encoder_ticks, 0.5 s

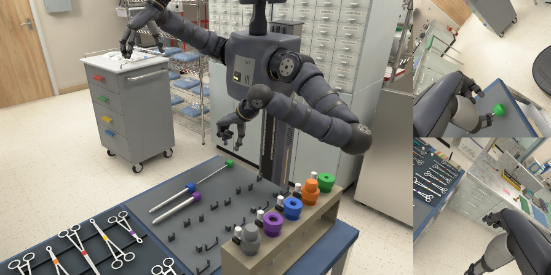R joints 121 14 -79 81 82 -98 67, 540 6 394, 0 0 -100, 100 0 0, 96, tips 15 -12 123, 21 106 124, 4 106 125, -13 107 122, -28 104 102. L joints 16 63 -7 133 95 -81 -38, 363 227 95, 12 1 -99, -11 99 0, 22, tips 15 -21 124, 15 -72 125, 6 -43 74, -10 -40 66, -22 -39 59. Torso joints 653. Base. Camera 924 927 590, -49 -74 -46, -83 56 -3
3420,2203,1145,2973,2986,933,2806,96,15,-12,123,21,106,124,4,106,125,-13,107,122,-28,104,102,2229,2765,1972,3562,3123,1121,1619,22,15,-21,124,15,-72,125,6,-43,74,-10,-40,66,-22,-39,59,653,0,0,2048

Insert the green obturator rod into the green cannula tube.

3420,2203,1145,2973,2986,932,2806,96,15,-12,123,21,106,124,4,106,125,-13,107,122,-28,104,102,2168,2753,1980,3560,3080,1148,1592,21,15,-22,124,15,-72,125,6,-43,74,-10,-40,66,-21,-39,59,653,0,0,2048
